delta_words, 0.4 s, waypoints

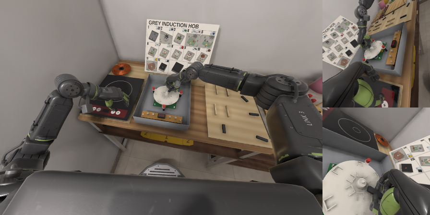R 65 502 492, -2 100 3, -74 -4 67, 3, tips 18 33 107, 19 58 108, 6 45 63, -10 43 56, -22 42 51. L -204 441 313, 2 100 3, -83 3 -55, 37, tips 15 -21 124, 23 -73 125, 7 -72 125, -10 -40 66, -22 -39 60. Base. Head 3 55. Camera 549, 0 82 57, 100 0 0

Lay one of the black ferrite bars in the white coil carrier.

R down 5 cw 1 close 3t500505498i501493495m500500500r500500500l501499501 L right 0 close 1t500500500i500499500m500500500r500500500l500500500 B500500500
